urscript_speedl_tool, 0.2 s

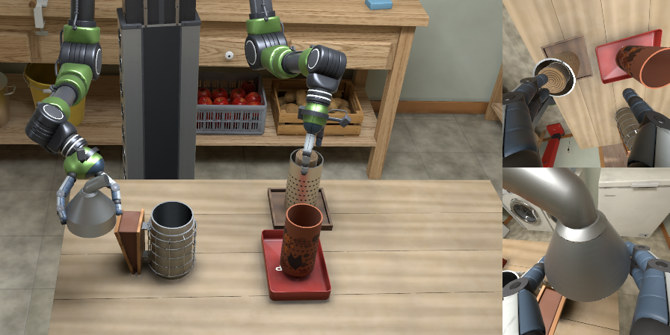R -273 1104 1228, 25 53 -81, -96 0 -29, 101, tips 0 -59 146, 12 59 147, -12 59 147. L 230 1090 1476, 0 100 -1, -26 -1 -97, 110, tips 0 64 145, 12 -63 147, -12 -63 147. Base. Camera 2220, 5 61 79, 100 -8 0

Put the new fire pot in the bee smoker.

speedl(in_tool([0.000, 0.000, 0.000, 0.00, 0.00, 0.00]), a=5) # right
rq_move(81) # right
set_thumb([0.000, 0.000, 0.000]) # right
set_index([0.000, 0.000, 0.000]) # right
set_middle([0.000, 0.000, 0.000]) # right
speedl(in_tool([-0.013, -0.158, 0.035, 0.01, -0.01, -0.48]), a=5) # left
rq_move(32) # left
set_thumb([0.000, 0.000, 0.000]) # left
set_index([0.000, 0.000, 0.000]) # left
set_middle([0.000, 0.000, 0.000]) # left
set_base([0.000, 0.000, 0.00])
